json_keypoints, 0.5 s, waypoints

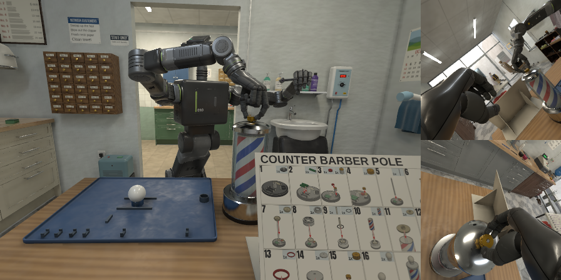R 585 -88 337, 0 -1 -100, 87 49 0, 24, tips 16 27 125, 24 65 126, 6 65 125, -10 40 65, -21 39 59. L 443 269 426, 48 -51 -71, -39 60 -69, 16, tips 15 -31 124, 21 -62 125, 4 -62 126, -12 -62 122, -28 -65 109. Base. Camera 1103 -502 397, -87 45 -22, 45 89 2
{"right": {"points": [584.4, -87.1, 457.2, 565.8, -98.8, 337.2, 603.9, -77.3, 337.2], "thumb": [15.6, 26.5, 124.6], "index": [24.1, 65.2, 125.6], "middle": [6.5, 65.4, 125.2], "ring": [-9.6, 40.1, 65.3], "little": [-21.3, 39.1, 59.3]}, "left": {"points": [385.3, 330.1, 511.6, 435.8, 279.7, 413.5, 449.9, 258.2, 438.3], "thumb": [15.2, -31.4, 124.4], "index": [20.9, -62.0, 125.4], "middle": [4.1, -62.3, 125.7], "ring": [-12.4, -62.3, 121.7], "little": [-27.7, -65.1, 109.4]}, "base": [0.0, 0.0, 0.000]}

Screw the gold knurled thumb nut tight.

{"right": {"points": [585.2, -87.9, 456.9, 571.2, -86.2, 336.9, 598.1, -90.2, 336.8], "thumb": [16.3, 41.1, 121.0], "index": [23.1, 56.3, 123.6], "middle": [5.5, 59.5, 123.0], "ring": [-9.6, 40.1, 61.0], "little": [-20.4, 40.2, 55.2]}, "left": {"points": [385.0, 329.6, 511.8, 435.6, 279.3, 413.6, 449.7, 257.7, 438.4], "index": [20.9, -62.5, 125.6], "middle": [4.1, -62.5, 125.8], "ring": [-12.4, -62.2, 121.8], "little": [-27.7, -65.4, 109.5]}}
